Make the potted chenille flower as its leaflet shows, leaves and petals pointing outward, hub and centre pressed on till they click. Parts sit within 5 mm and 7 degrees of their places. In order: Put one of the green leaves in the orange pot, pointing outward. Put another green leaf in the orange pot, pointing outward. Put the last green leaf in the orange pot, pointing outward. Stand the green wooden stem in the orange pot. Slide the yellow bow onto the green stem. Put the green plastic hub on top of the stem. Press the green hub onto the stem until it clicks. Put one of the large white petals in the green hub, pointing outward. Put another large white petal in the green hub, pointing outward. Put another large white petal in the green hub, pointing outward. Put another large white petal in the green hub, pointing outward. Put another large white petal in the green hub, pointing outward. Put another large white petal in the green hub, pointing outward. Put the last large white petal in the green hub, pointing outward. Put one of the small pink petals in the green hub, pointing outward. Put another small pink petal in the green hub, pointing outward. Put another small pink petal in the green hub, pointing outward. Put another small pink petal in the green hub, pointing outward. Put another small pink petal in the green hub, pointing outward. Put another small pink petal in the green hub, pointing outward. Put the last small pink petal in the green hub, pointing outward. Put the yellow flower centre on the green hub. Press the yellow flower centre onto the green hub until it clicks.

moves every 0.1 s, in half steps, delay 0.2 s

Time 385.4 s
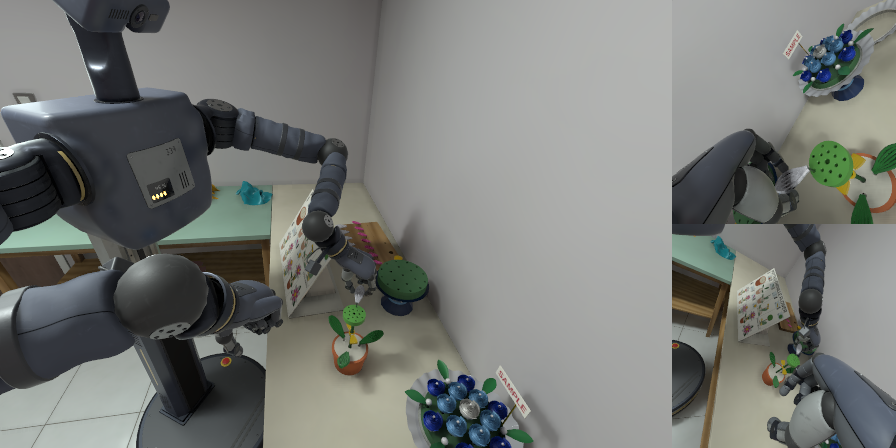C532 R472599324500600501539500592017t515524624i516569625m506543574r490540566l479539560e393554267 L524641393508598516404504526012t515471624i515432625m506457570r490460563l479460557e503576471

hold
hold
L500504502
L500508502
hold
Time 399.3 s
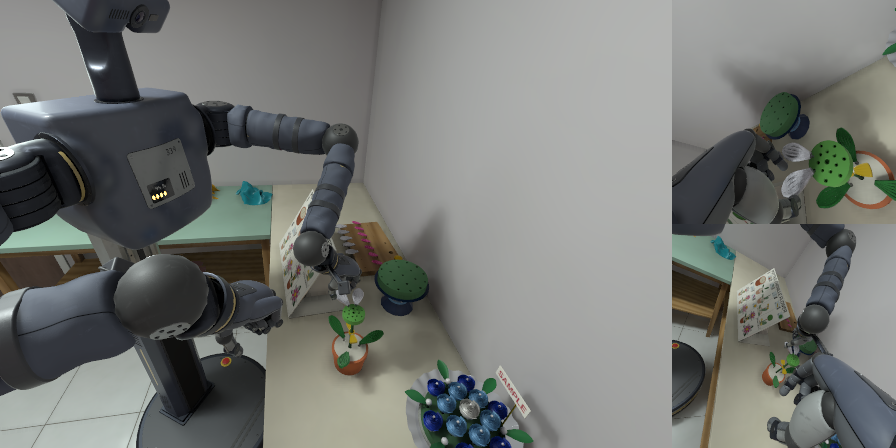C532 R472599324500600501539499592017t515524624i516569625m506543574r490540566l479539560e393555267 L512640391491599514418501443020t515477624i515428625m506457574r490460566l479460559e507557441

L528508578500492502500e505488570
L540514592497480506500e503490586
Re500496500 L548514600493470511500e496498597
L548516600491464513500e490504598
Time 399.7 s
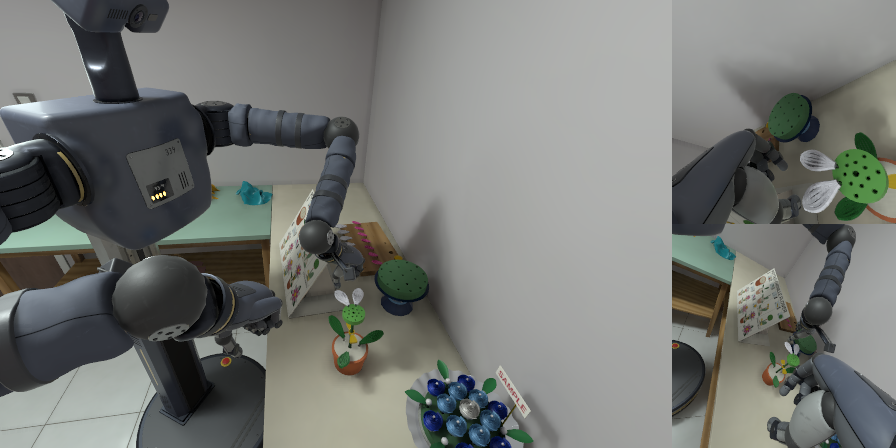C532 R471599323500600501539499592017t515524624i516569625m506543574r490540566l479539560e393555267 L515638399492599515419502442020t515477624i515428625m506457574r490460566l479460559e508554450

L546518600491462511500e485506588
L535526601493466509500e481508584
L527524602497474506500e478508577
L517526605500480504500e477508567
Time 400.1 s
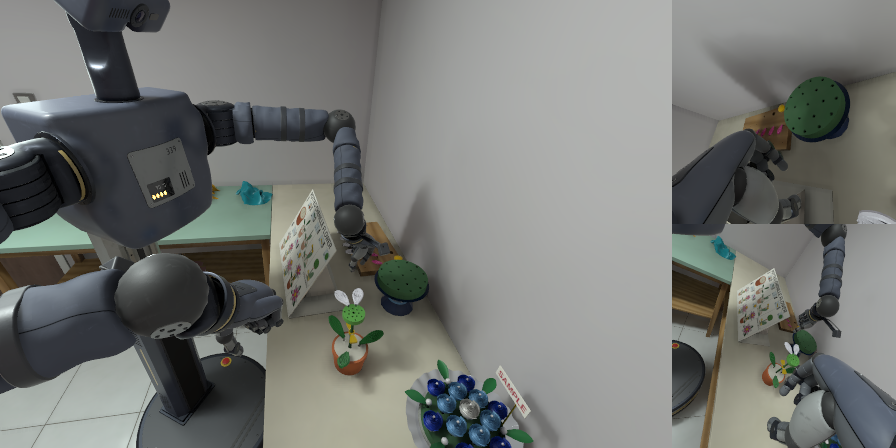C532 R472599324500600501539500592017t515524624i516569625m506543574r490540566l479539560e393554267 L526642423480598504437491423020t515477624i515428625m506457574r490460566l479460559e506555471

L509530606504484502500e476504561
L503532604506486501500
L501534602508488501500
L499536603508484501500
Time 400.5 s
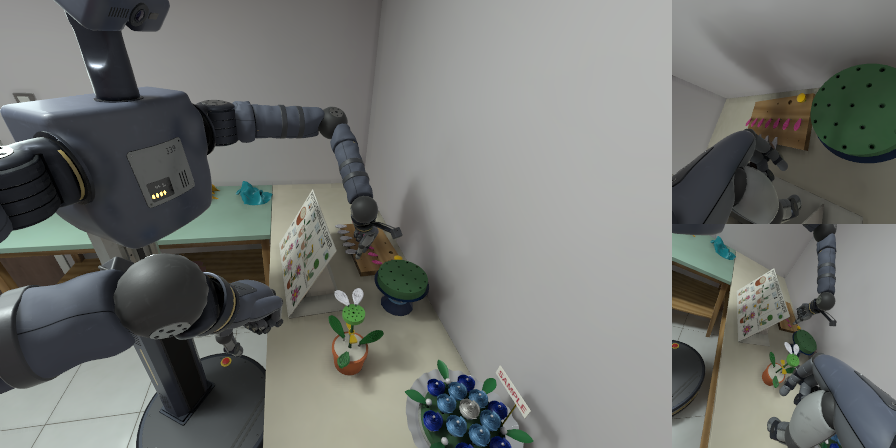C532 R472599324500600501539499592017t515524624i516569625m506543574r490540566l479539560e393554267 L530648445476597500451488413020t515477624i515428625m506457574r490460566l479460559e501556486

L498538601510478499500
L498540599510470499500e483514526
L498542597510464499500e484524520
L502544594510454499500e485534514
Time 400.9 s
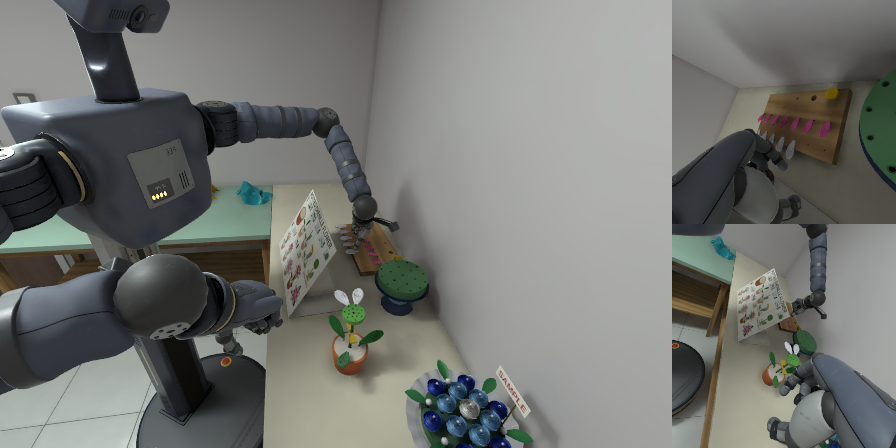C532 R472599324500600501539499592017t515524624i516569625m506543574r490540566l479539560e393554267 L530656468476597503463493407020t515477624i515428625m506457574r490460566l479460559e495559496

L504546594510448499500e492534503
L507546592508450499500e499534492
L508544582506456499500
L502548554504470500500
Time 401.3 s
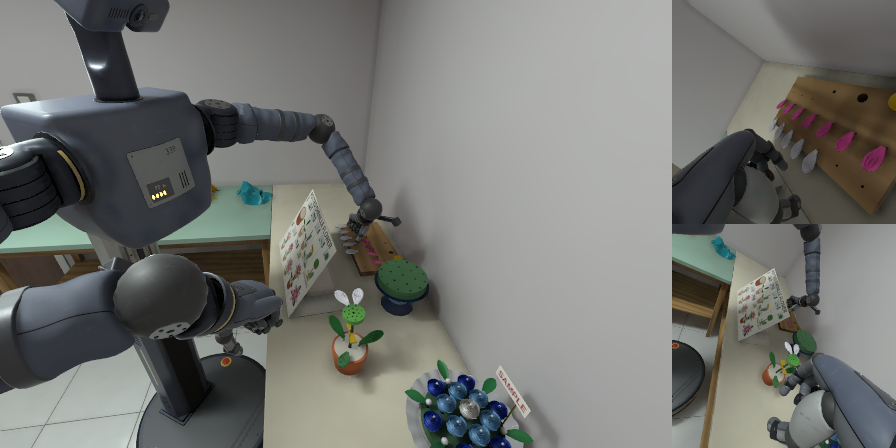C532 R471599324500600501539500592017t515524624i516569625m506543574r490540566l479539560e393554267 L530666489475597501496500400020t515477624i515428625m506457574r490460566l479460559e493566499

L497546528502484500500
L497526510
hold
hold
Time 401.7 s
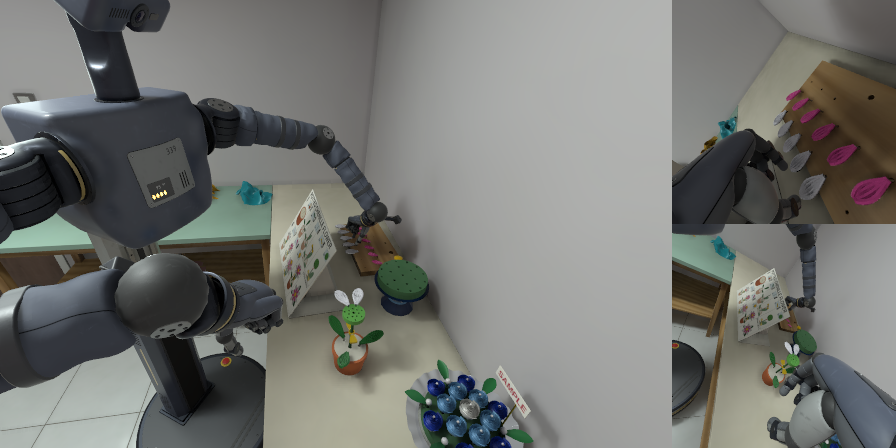C532 R472599324500600500539500592017t515524624i516569625m506543574r490540566l479539560e393554267 L530676502475597498520503402020t515477624i515428625m506457574r490460566l479460559e493574496

hold
L494520499t500501500i500499500
L488542497
L488550497
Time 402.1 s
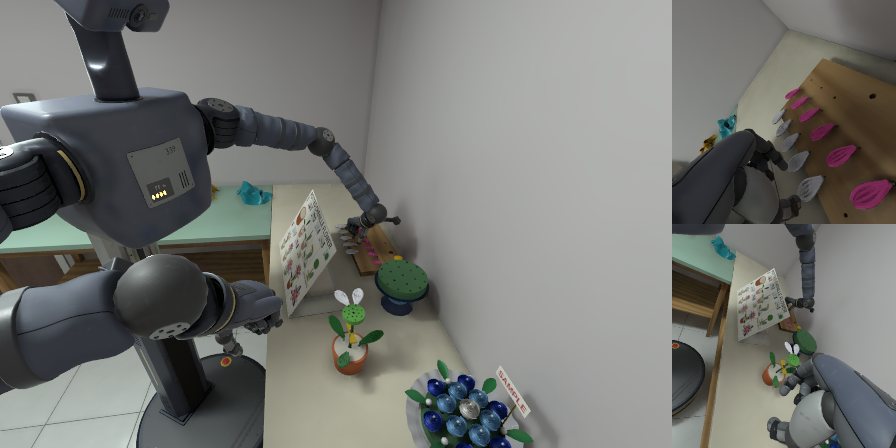C532 R471599324500600501539500592017t515524624i516569625m506543574r490540566l479539560e393554267 L530677502475597498520503402020t515477624i515428625m506457574r490460566l479460559e493574495

L490546497t500501500
L490536499
L492526499
L496514500
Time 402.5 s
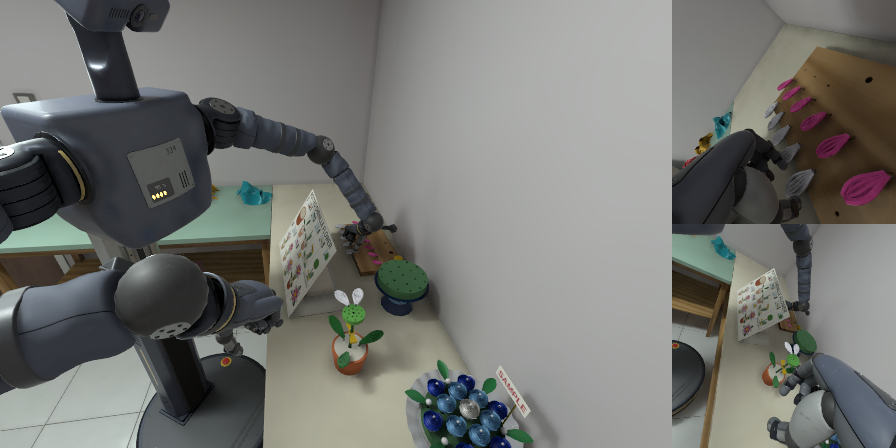C532 R472599324500600501539500592017t515524624i516569625m506543574r490540566l479539560e393554267 L528687502475597498520503402021t515478624i515428626m506457574r490460566l479460559e493581491

L498504500
hold
hold
Lt500496500i500505500
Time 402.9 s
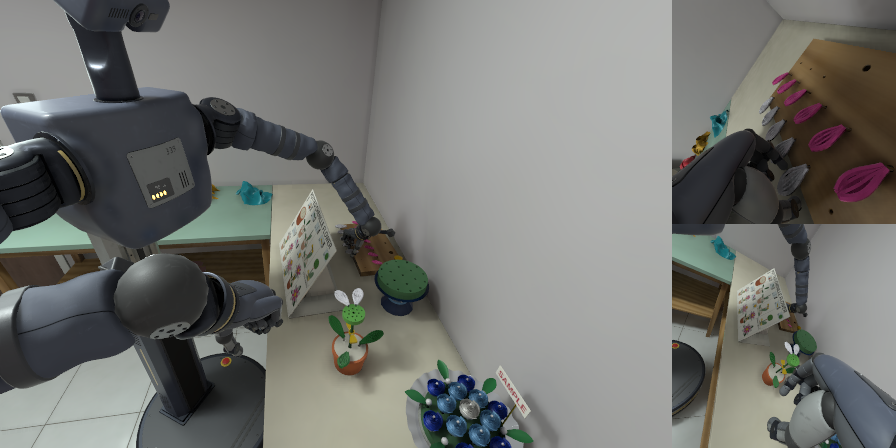C532 R472599324500600501539500592017t515524624i516569625m506543574r490540566l479539560e393554267 L527690502475597498520503402021t515479624i515428626m506457574r490460566l479460559e492584490

Lt500495500
Li500506500
Lt500496500i500506500
Lt500501500i500501500
Lt500498500i500503499m500499499r500500499
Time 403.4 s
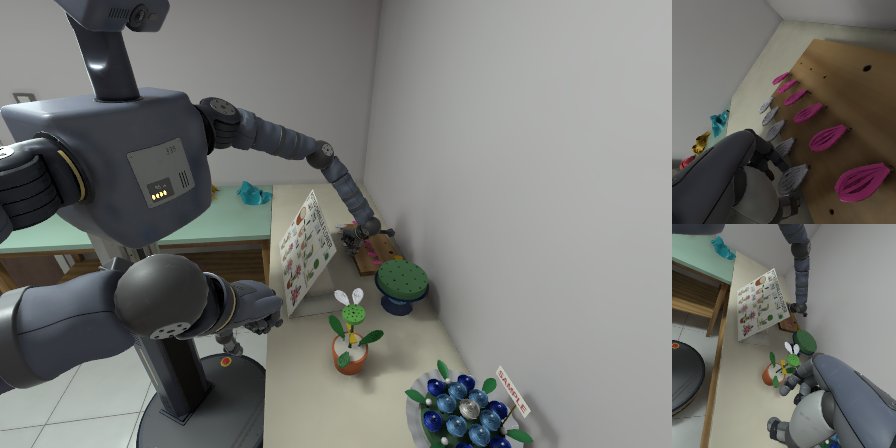C532 R472599324500600501539500592017t515524624i516569625m506543574r490540566l479539560e393554267 L527690502475597498520503402015t515475624i515432626m506457574r490460566l479460559e492583490

Lm500499498r500500498l500500499
Lt500495499i500504499m500500497r500500497l500500498
hold
hold
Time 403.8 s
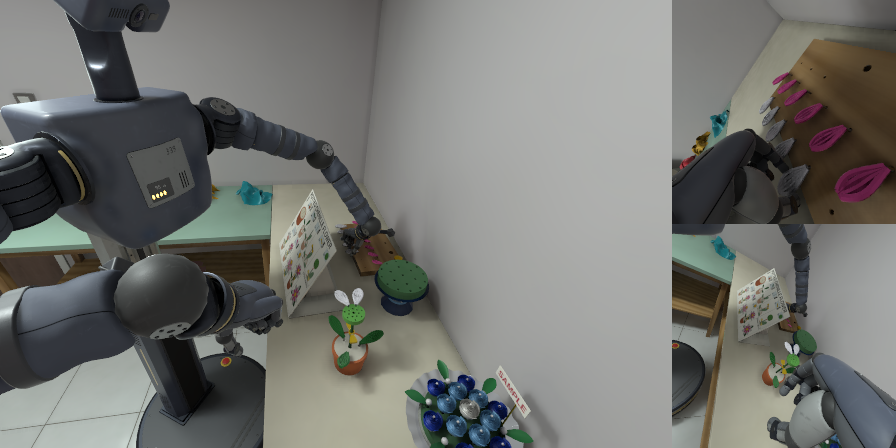C532 R472599324500600501539500592017t515524624i516569625m506543574r490540566l479539560e393554267 L527690502475597498520503402015t515475625i515434625m507456573r490460565l478460559e492583490

L500492500t500497500m500500499
L500482500
L500478500e505476510
L502478496e505478508
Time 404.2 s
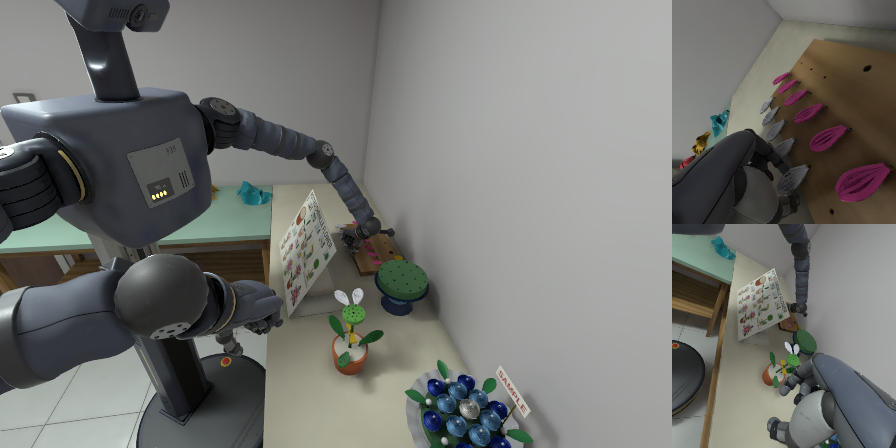C532 R472599324500600501539500592017t515524624i516569625m506543574r490540566l479539560e393554267 L527690502475597498520503402013t515474624i515434625m507457571r491460563l478460557e492583490

L506476483500502498500
L513470469
L521458448498502498500
L525446431496502498500
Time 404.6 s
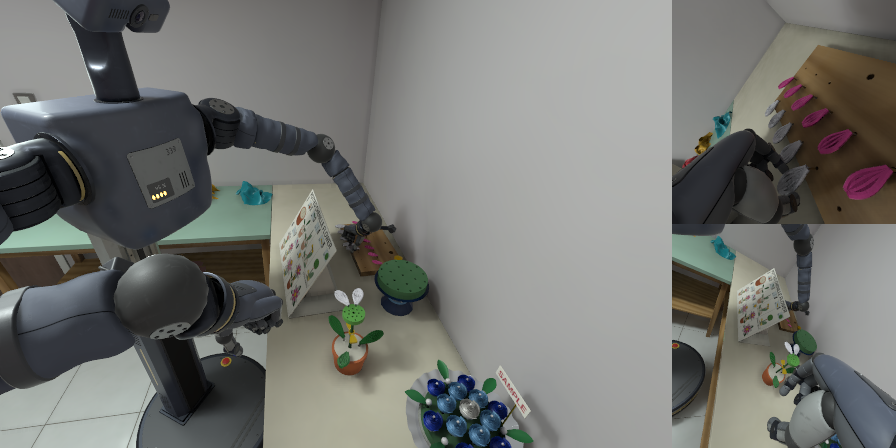C532 R471599324500600501539500592017t515524624i516569625m506543574r490540566l479539560e393554267 L527685501475597498520503402013t515474625i515434625m507456570r491460563l478460557e493578493

L528440423496502500500
L528436419
L528434417496500502500
L526434417496500504500e523472466
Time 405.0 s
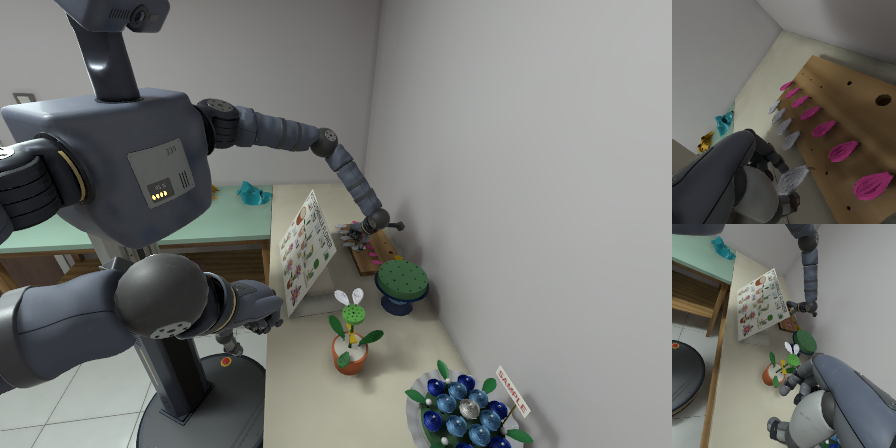C532 R472599324500600500539500592017t515524624i516569625m506543574r490540566l479539560e393554267 L533674486477597497518501402013t515474625i515435625m507456570r491460563l478460557e496573491

L524434417497498506500t500496499r499499499l501500499e524472457
L522434419497496508500
L516432420497496512500
L510432419498494516500
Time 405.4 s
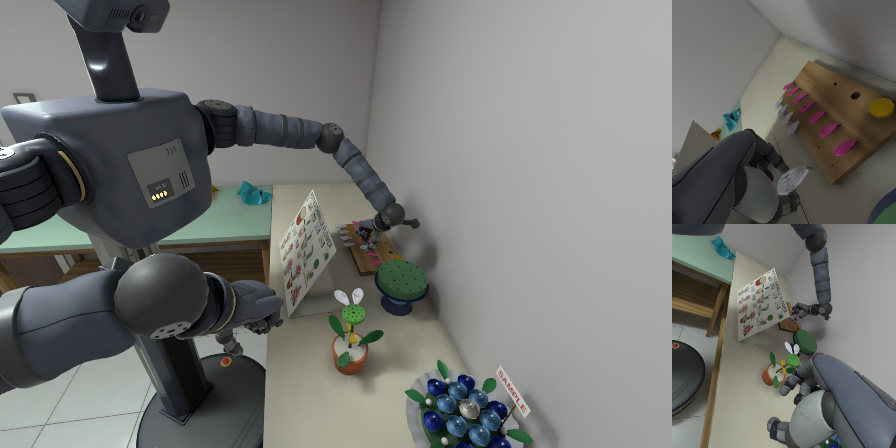C532 R472599324500600500539500592017t515524624i516569625m506543574r490540566l479539560e393554267 L538661470475597495518499402013t515473625i515435625m507456570r490460563l478460557e501567484

L504430421498490524500
L496428426499486530500e520486422
L488428427493484533500e515478428
L481432432483482530500e511460447
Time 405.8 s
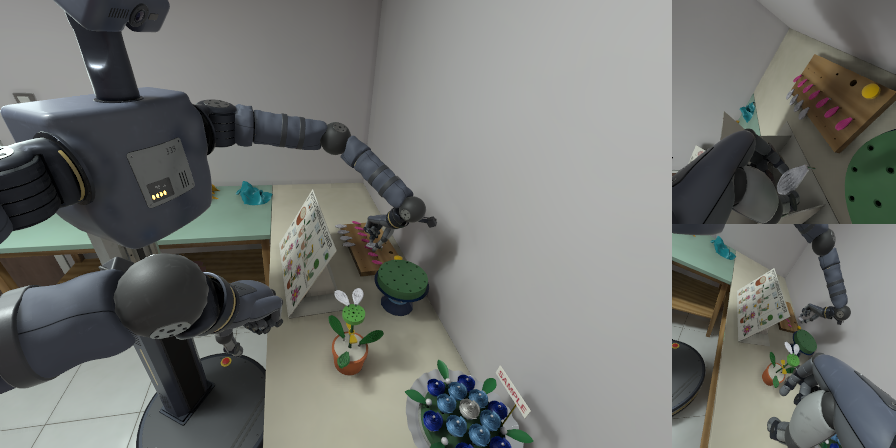C532 R471599324500600500539500592017t515524624i516569625m506543574r490540566l479539560e393554267 L540644451462592491523500403012t515473624i515435625m507456570r490459562l479460556e505564471

L474454444467486511500e503448510
L471472453455494493500e491454569
L466480439456506486500
L469478417464518484500
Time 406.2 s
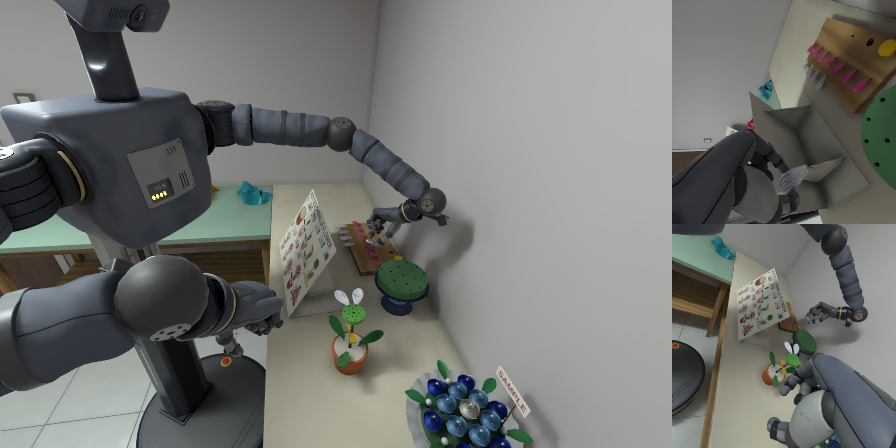C532 R472599323500600501539499592017t515524624i516569625m506543574r490540566l479539560e393554267 L536630435449582475534493406012t515472624i515435625m507457570r490459562l479460556e508556463

L466486403478524486500
L459494396495526486500
L451504394511526487500e509488427
L446510401520522484500e508486403
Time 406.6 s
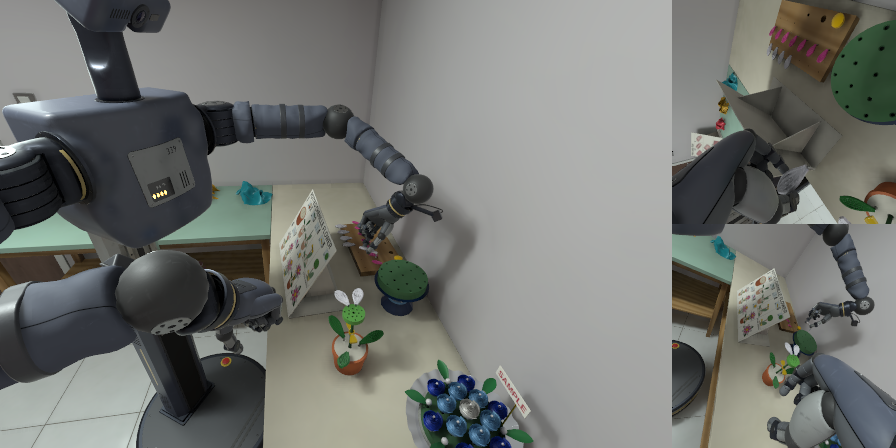C532 R471598324500600500539500592017t515524624i516569625m506543574r490540566l479539560e394554267 L529625418453578459522466409012t515472624i515435625m507456570r490459562l479460556e507552469

L442514407526520483500
L438516410532518483500
L439520414538514482500
L445524419537512484500
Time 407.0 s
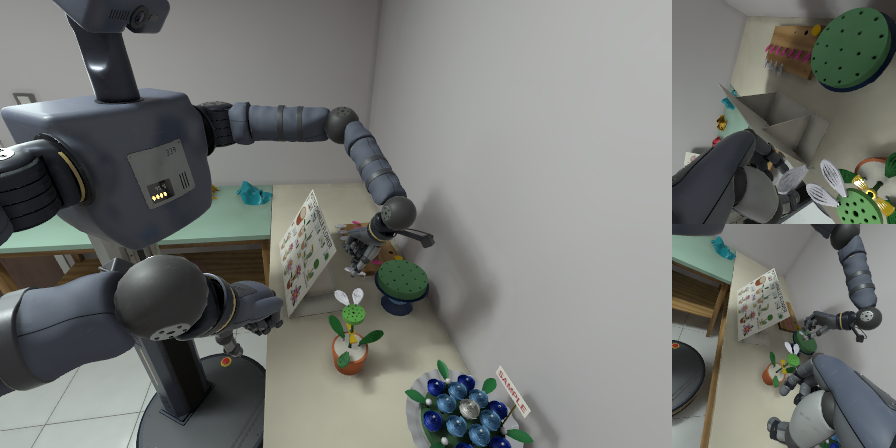C532 R472599324500600501539500592017t515524624i516569625m506543574r490540566l479539560e393554267 L518627396457588479502477403012t515472624i515435625m507456570r490459562l479460556e508550449

L464532447523508490500
L484538482510504497500e483526453
L498528502502500500500e493510487
Le498502498
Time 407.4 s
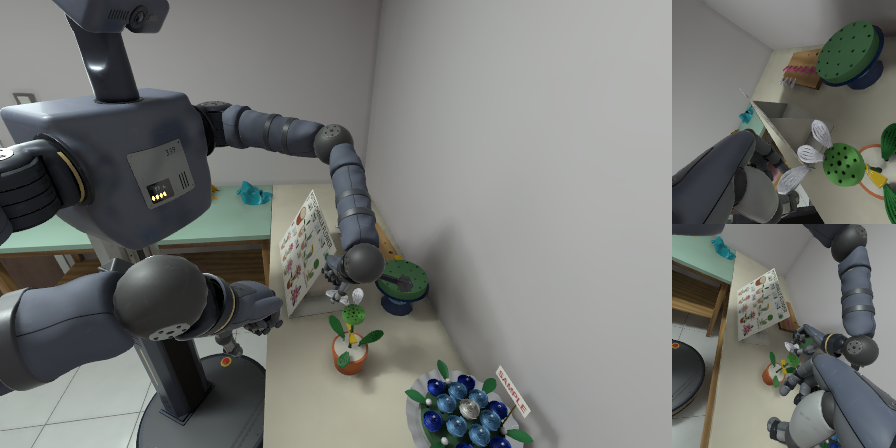C532 R471599323500600501539500592017t515524624i516569625m506543574r490540566l479539560e394554267 L507632382466594503492501400012t515472624i515435625m507457570r490459562l479460556e502555423

hold
hold
hold
L500498498
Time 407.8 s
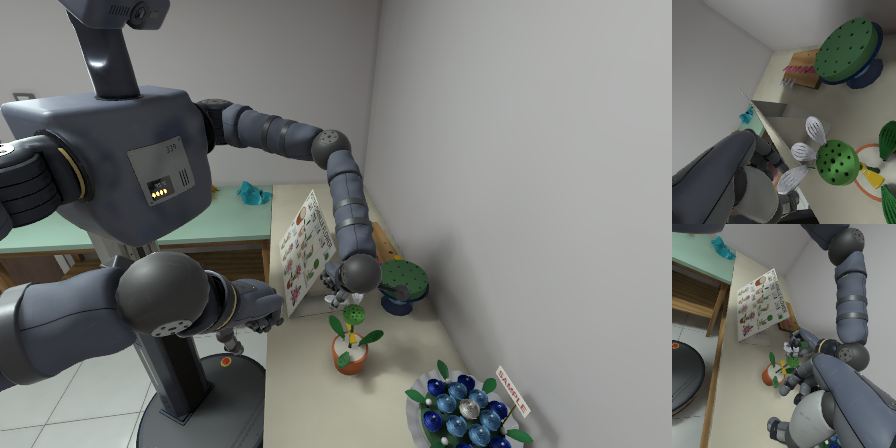C532 R472598324500600500539500592017t515524624i516569625m506543574r490540566l479539560e393553267 L507637382466594506491503400012t515472624i515435625m507457570r490459562l479460556e501556421

L502498500
L502498500
L500498500
hold
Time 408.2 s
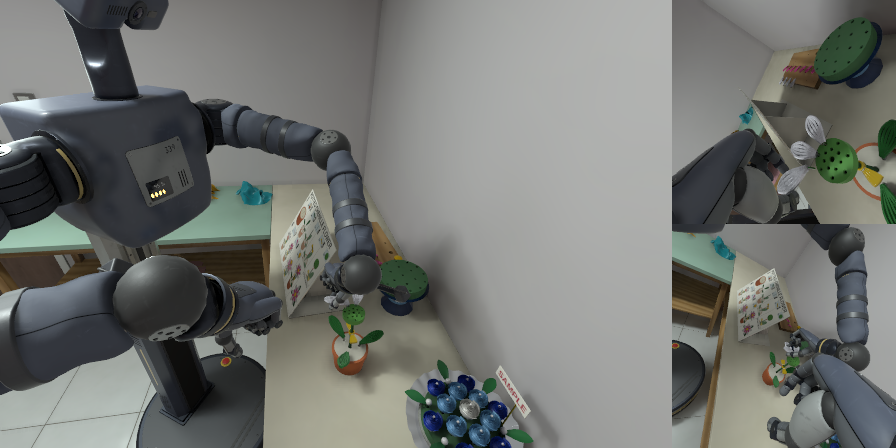C532 R471599323500600501539499592017t515524624i516569625m506543574r490540566l479539560e393553267 L507637381466594506491503400012t515472624i515435625m507457570r490459562l479460556e501556420

hold
hold
L498508500500498498500
L496514500498496498500
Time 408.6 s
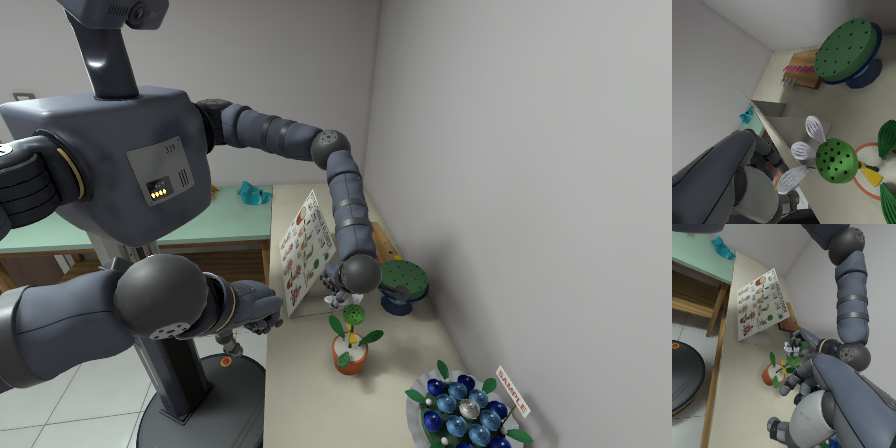C532 R471599324500600501539499592017t515524624i516569625m506543574r490540566l479539560e393553267 L507636381466594506491503400012t515472624i515435625m507457570r490459562l479460556e501556420

L496514500
L500512500
L500512500
L498510500
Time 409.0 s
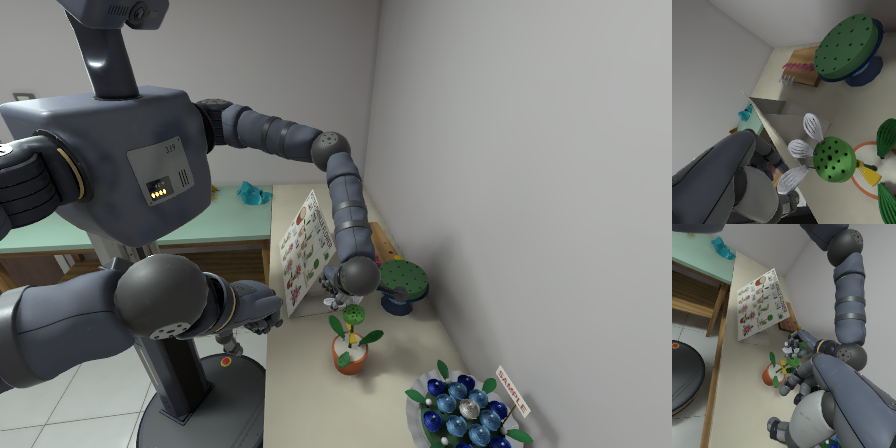C532 R472599324500600501539500592017t515524624i516569625m506543574r490540566l479539560e393553267 L506639381467594504493502400012t515472624i515435625m507457570r490459562l479460556e501558421

L500510500
L500510500
hold
hold
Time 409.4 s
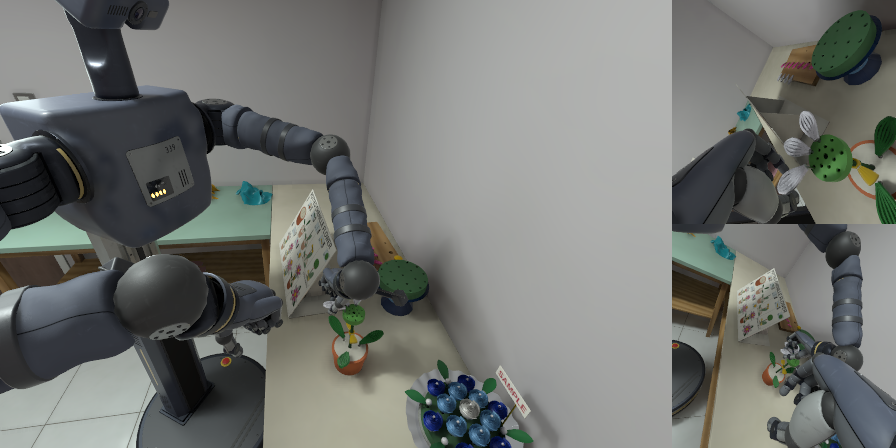C532 R472599324500600501539499592017t515524624i516569625m506543574r490540566l479539560e393553267 L506641381467594504493502400012t515472624i515435625m507457570r490459562l479460556e501559420

hold
hold
L500500502
hold
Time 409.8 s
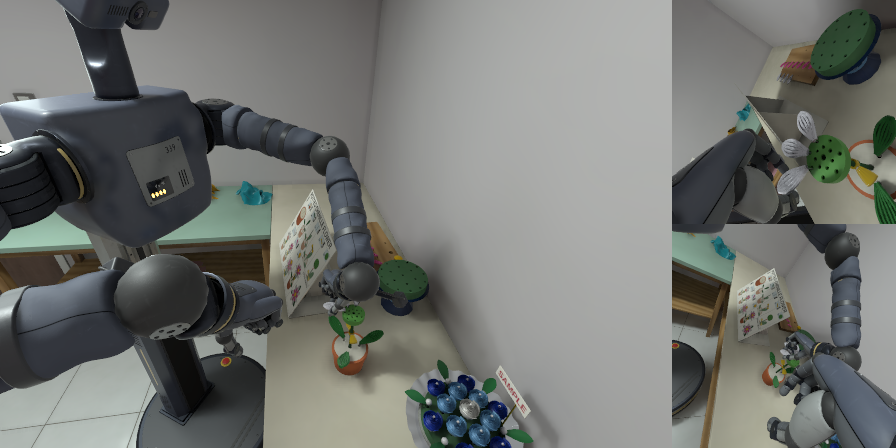C532 R472599324500600501539500592017t515524624i516569625m506543574r490540566l479539560e393553267 L506642381467594504493502400012t515472624i515435625m507457570r490459562l479460556e501560420

L500500502
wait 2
L500504502
L500508502
hold
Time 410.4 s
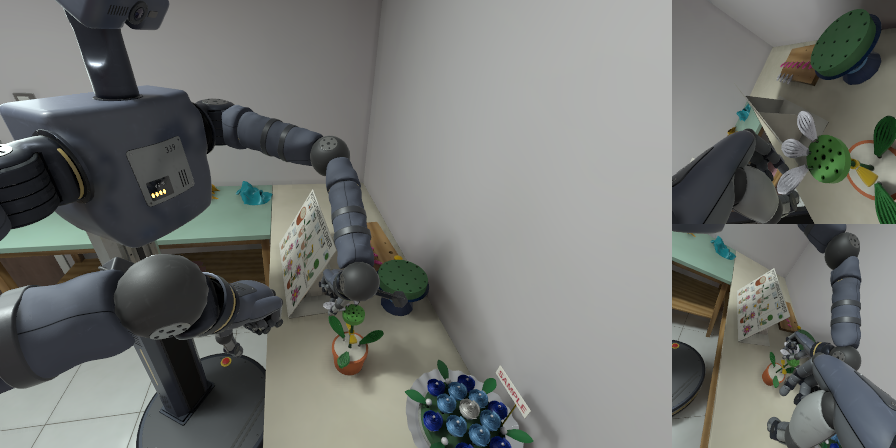C532 R472599324500600501539500592017t515524624i516569625m506543574r490540566l479539560e393553267 L506642381467594504493502400012t515472624i515435625m507457570r490459562l479460556e501560420

hold
hold
Lt500499500i500502500
Lt500501500i500501500
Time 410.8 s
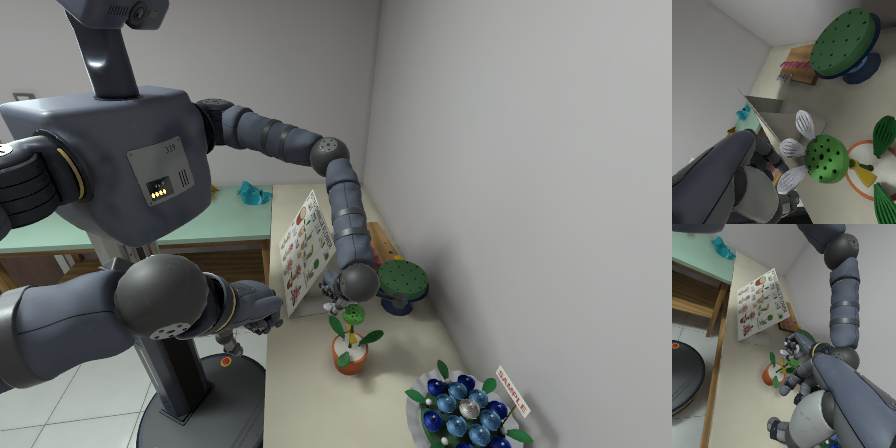C532 R472599324500600501539500592017t515524624i516569625m506543574r490540566l479539560e393553267 L506643381467594504493502400012t515472624i515435625m507457570r490459562l479460556e501560420

Lt500502500i500498500
Lt500503500i500497500
Lt500504500i500495500
hold
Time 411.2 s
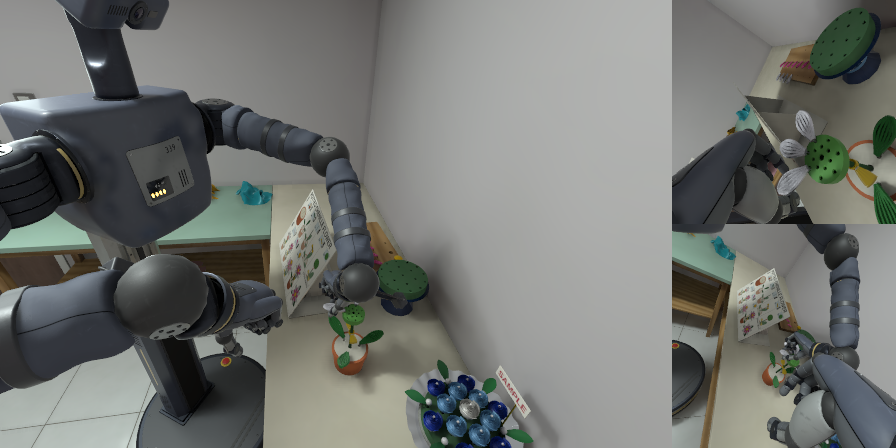C532 R472599324500600501539500592017t515524624i516569625m506543574r490540566l479539560e393553267 L506643381467594504493502400014t514474624i515434625m507457570r490459562l479460556e501560420

Li500497500m500500502r500500502l500500502
hold
L500494500m500500502r500500502
L504480500m500500502r500500502l500500501
L508470503l500500501
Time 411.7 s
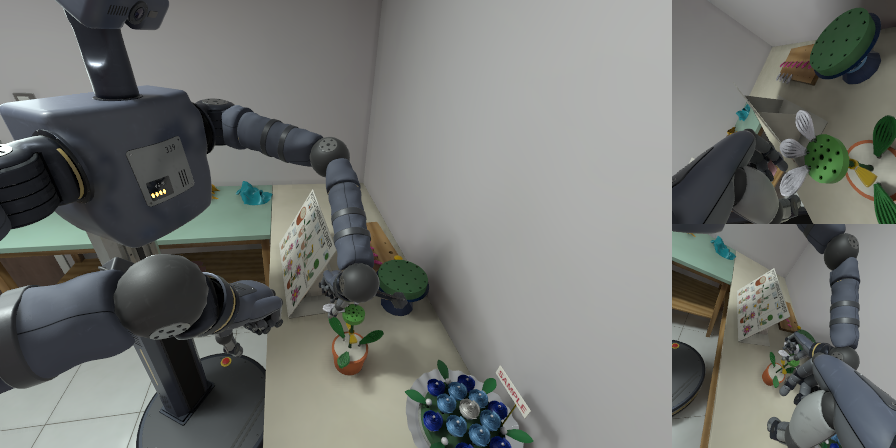C532 R472599324500600501539500592017t515524624i516569625m506543574r490540566l479539560e393553267 L506643381467594504493502400019t514477624i515429625m507457572r490459564l479460558e501560420

L511472509498498500500r500501501
L519482530492494501500
L530496561486492503500e527480572
L539504586485490508500
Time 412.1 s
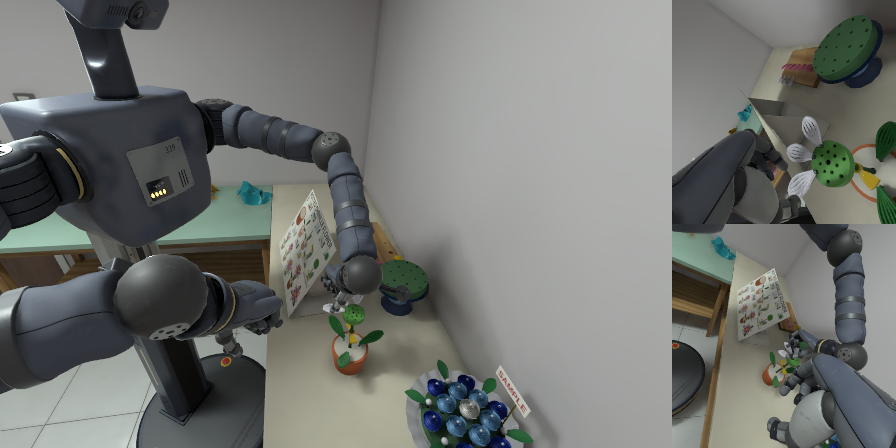C532 R471599324500600501539499592017t515524624i516569625m506543574r490540566l479539560e393553267 L508638382467594504494502400020t514477624i515429625m507457574r490459566l478460559e502557422

L541508600485488508500
L541508604487490507500
L535508605491492507500
L531508603497494506500e499490585
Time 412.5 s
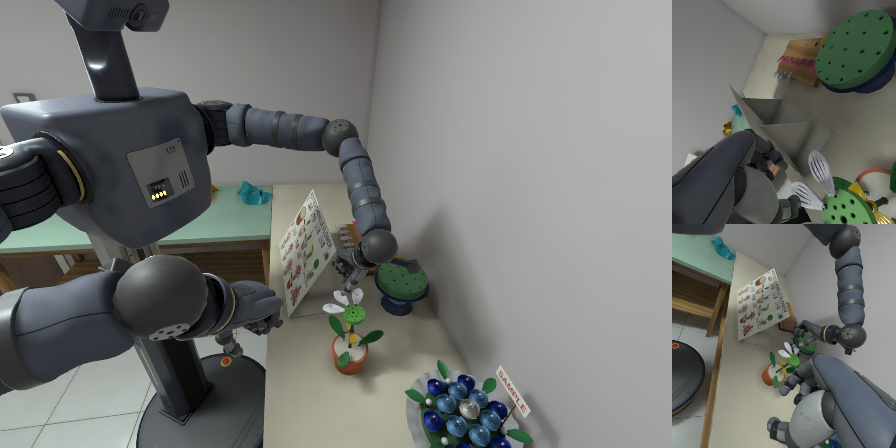C532 R472599323500600501539499592017t515524624i516569625m506543574r490540566l479539560e393554267 L514638395464593493500492400020t514477624i515429625m507457574r490460566l478460559e508554442

L527508604500496504500
L525508606502496504500
L521508608502494502500
L519506609502492498500
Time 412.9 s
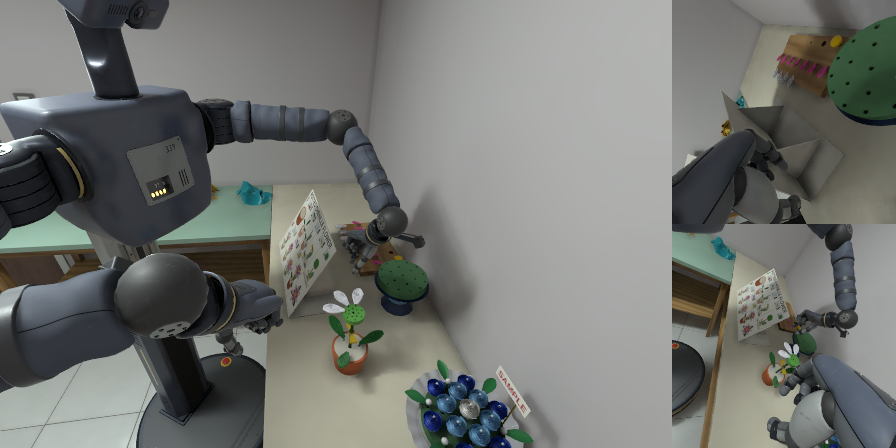C532 R472598324500600501539499592017t515524624i516569625m506543574r490540566l479539560e393553267 L522639418460591485506486401020t514477624i515429625m507457574r490460566l478460559e508553462

L519504607502490496500e481488572
L517504607501490494500
L513504607501490494500
L507510606501492494500
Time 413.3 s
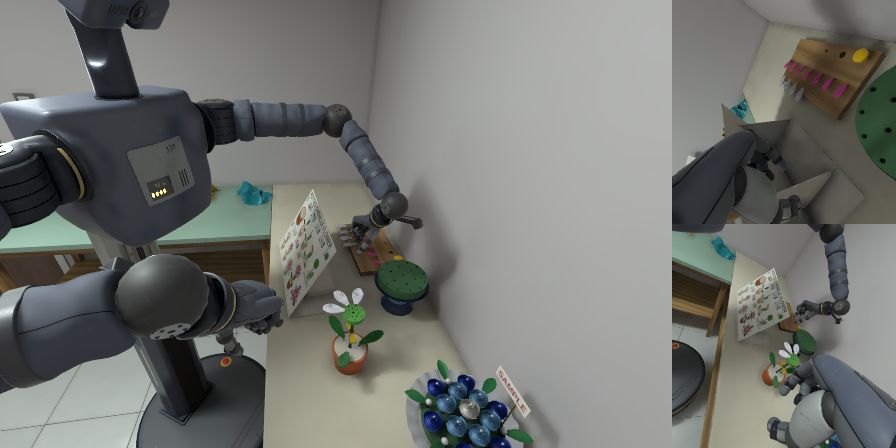C532 R472599324500600501539499592017t515524624i516569625m506543574r490540566l479539560e393553267 L526641441461591484512487401020t514477624i515429625m507457574r490460566l478460559e504552478

L501514606501494494500e461510570
L495520607504496496500
L489526606504500496500
L486534600505502493500e459520554
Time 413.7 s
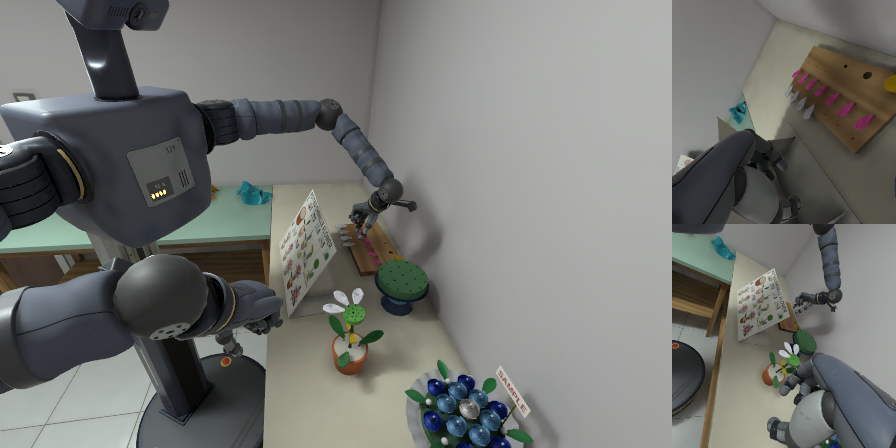C532 R472599324500600501539499592017t515524624i516569625m506543574r490540566l479539560e393554267 L529643465466592482518487402020t514477624i515429625m507457574r490460566l478460559e497552494

L486542596509502491500
L489550592511500487500
L493560587514498482500e474526525
L492568581516498480500
